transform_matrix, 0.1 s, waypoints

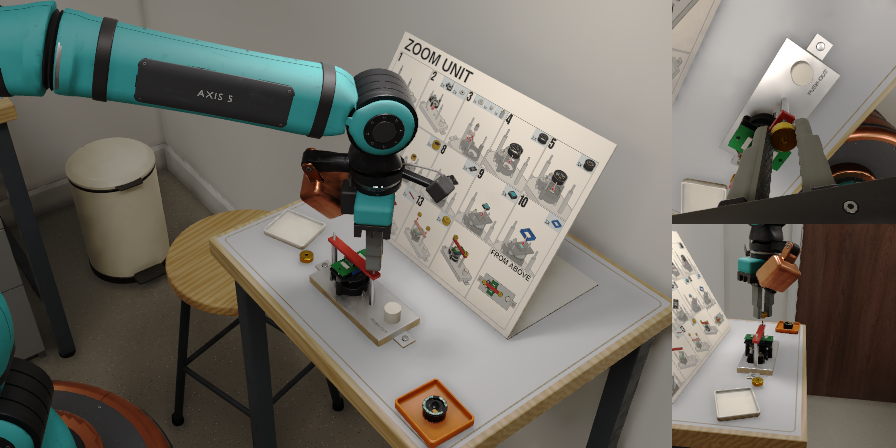R 510 -354 107, 0 0 -100, -78 -63 0, 20. Camera -96 -921 814, 54 57 -62, 72 -69 -1
matrix: 0.628 -0.778 -0.001 0.510 -0.778 -0.628 0.001 -0.354 -0.002 0.000 -1.000 0.107; gripper: 0.020

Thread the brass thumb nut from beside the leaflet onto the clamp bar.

matrix: 0.628 -0.778 -0.001 0.510 -0.778 -0.628 0.001 -0.355 -0.001 0.000 -1.000 0.103; gripper: 0.000
